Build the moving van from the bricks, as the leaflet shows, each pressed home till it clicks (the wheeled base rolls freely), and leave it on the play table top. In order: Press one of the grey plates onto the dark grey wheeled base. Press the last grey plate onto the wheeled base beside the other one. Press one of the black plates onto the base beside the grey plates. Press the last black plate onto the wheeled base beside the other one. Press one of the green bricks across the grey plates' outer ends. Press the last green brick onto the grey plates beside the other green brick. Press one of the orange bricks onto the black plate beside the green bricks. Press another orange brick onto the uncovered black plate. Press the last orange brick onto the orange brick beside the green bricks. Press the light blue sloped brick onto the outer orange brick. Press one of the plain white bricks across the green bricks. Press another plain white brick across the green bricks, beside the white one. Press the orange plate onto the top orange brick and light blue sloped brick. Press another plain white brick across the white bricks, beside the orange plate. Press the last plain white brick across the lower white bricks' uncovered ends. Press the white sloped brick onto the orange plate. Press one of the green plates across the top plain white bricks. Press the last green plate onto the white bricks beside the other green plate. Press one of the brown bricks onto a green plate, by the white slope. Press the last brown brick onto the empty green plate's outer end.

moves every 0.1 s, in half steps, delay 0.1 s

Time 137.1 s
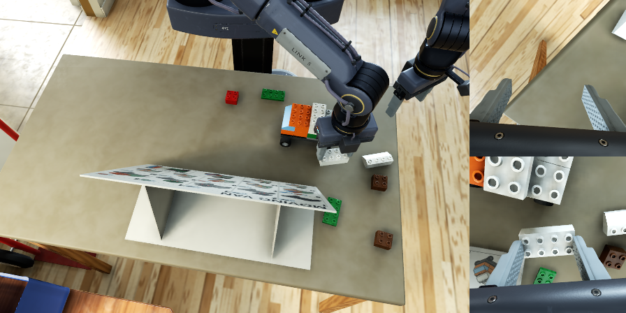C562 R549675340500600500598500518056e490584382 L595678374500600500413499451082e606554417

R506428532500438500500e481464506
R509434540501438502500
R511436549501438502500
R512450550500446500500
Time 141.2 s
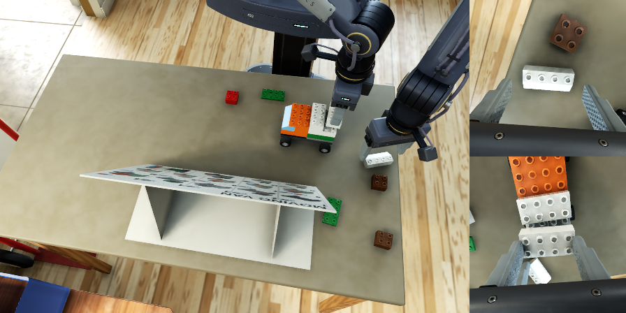C562 R550664361500600500524500597056e489573399 L578685344500600500401499483082e606562379

R498516504
Re499510496
hold
hold
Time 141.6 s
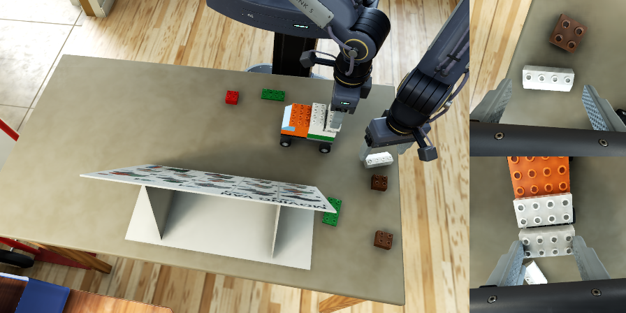C562 R550667361500600500522500598056e489575398 L578685344499600500401499483082e606562380

R494498502500498500500 L498508501
R490500506498496501500 L498520501
R490502506 L498526501502500499500
R494504502 L498522501
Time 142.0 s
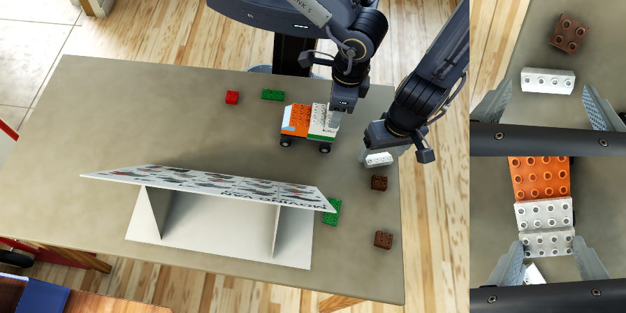C562 R549667362500600500520501598056e488575398 L578688344500600500401500483082e606563378

R497506500 L498518501
R497506497 L500514503
R500506500 L500508503
R500510503500500500500
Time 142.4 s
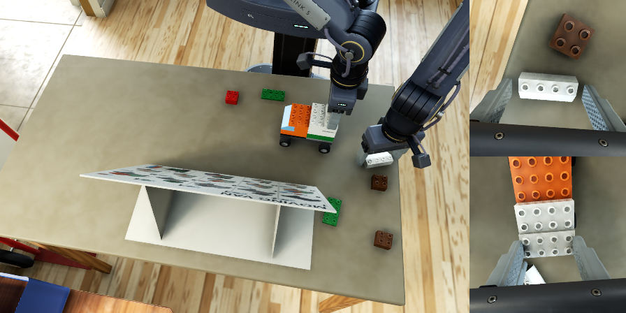C562 R548668361500600500520500598056e488575398 L578691344500600500401500483082e605566376

R498514504
R497520503 L498498501
R497524503
R497524503
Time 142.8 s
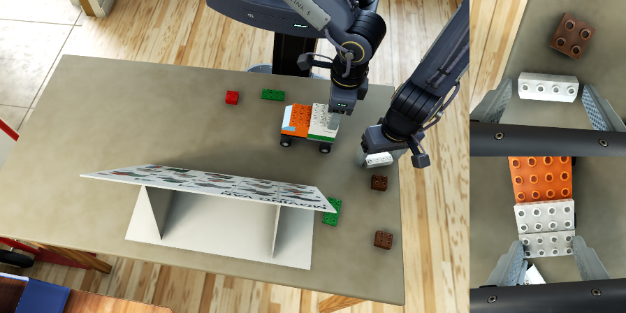C562 R549669361500600500520500598056e488575398 L578692344500600500401500483082e605567376

R495508504
R495496504
R497494503
R500492503
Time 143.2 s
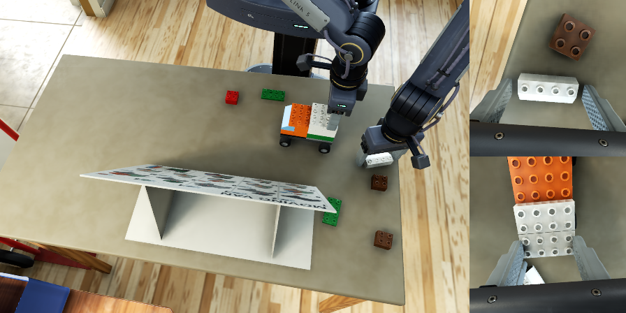C562 R548669361500600500520500598056e488576398 L578692344500600501401500483082e605567376

hold
hold
hold
R497498503500500500510 L500498503499500498470
R497498503500500500505
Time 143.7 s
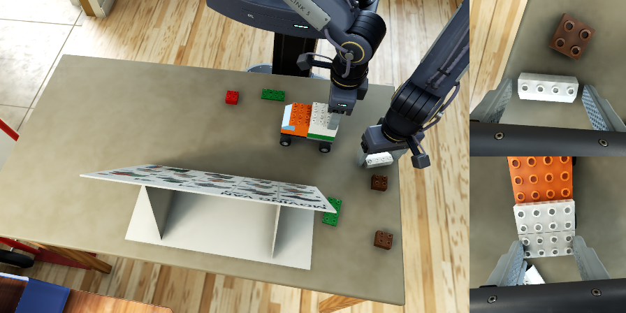C562 R549669361500600500520500598056e488575398 L578692344500600500401500483082e605566376

L498498501
hold
hold
R500498503
